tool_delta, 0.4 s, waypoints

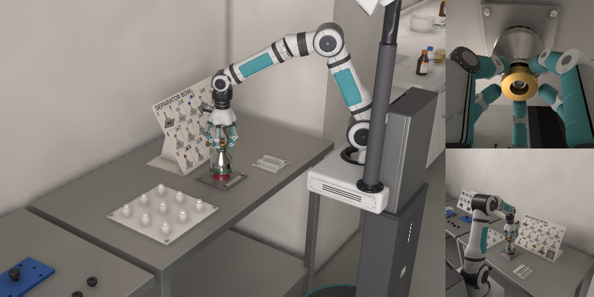R 4 985 2060, 0 100 0, 100 0 2, 46, tips 0 -31 146, 29 -10 146, 19 25 146, -18 24 146, -30 -10 146. Base. Camera 2007, 0 44 90, 100 -1 0

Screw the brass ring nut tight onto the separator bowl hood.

R500499500500500420503t500499501i502500501m501501500r499502501l499500500 B500500500
